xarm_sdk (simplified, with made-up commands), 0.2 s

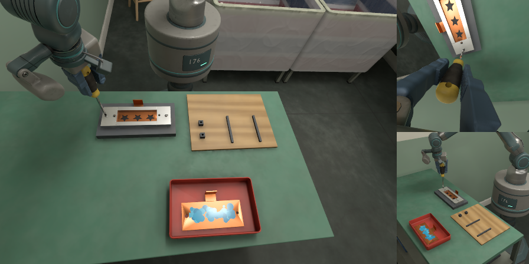R 377 -467 182, -23 -3 -97, 51 -85 -10, 30. Base. Camera 818 -427 604, -41 33 -85, 47 88 11
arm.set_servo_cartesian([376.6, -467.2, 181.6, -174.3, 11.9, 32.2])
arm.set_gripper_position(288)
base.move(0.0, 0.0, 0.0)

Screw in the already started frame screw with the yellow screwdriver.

arm.set_servo_cartesian([368.3, -471.7, 180.1, -175.8, 12.1, 2.9])
arm.set_gripper_position(206)
base.move(0.1, 0.1, 0.0)
